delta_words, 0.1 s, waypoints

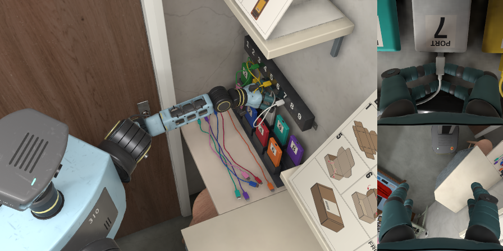R -129 675 121, 0 100 0, 49 0 87, 112, tips 19 -66 131, 19 66 131, -19 66 131, -19 -66 131. L 249 1005 878, 92 26 29, -30 1 95, 6, tips 19 11 107, 19 -11 107, -19 -5 109, -19 5 109. Base. Camera 1240, -5 80 60, 100 6 0

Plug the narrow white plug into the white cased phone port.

R right 0 L right 1 down 8 tipaway 0 close 6t500488491i500517485m500519482r500481482 B500500499
